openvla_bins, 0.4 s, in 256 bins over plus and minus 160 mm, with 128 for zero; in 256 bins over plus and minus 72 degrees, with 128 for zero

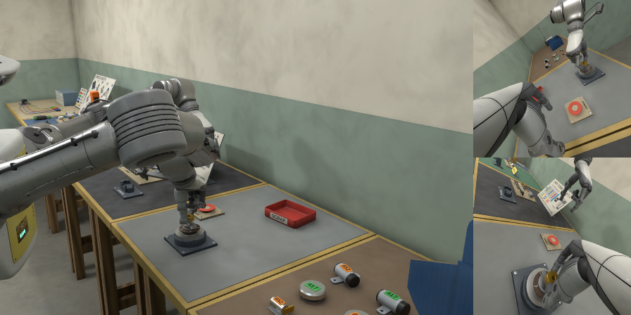R -126 165 1137, 1 96 29, 27 -29 92, 11, tips 17 32 122, 18 70 124, 7 48 68, -11 46 60. L -122 -4 1388, 2 96 28, -68 -19 71, 44, tips 12 -9 134, 16 -93 135, 7 -47 80, -10 -43 71. Base. Camera 556, -1 -96 -29

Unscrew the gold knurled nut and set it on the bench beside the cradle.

134 118 115 128 137 131 0 127 128 128 128 128 128 128 128 128 128 128 128 128 128 128 128 128 128 109 128 128 128 128 128 128 128 128 128 128 128 128 128 128 128
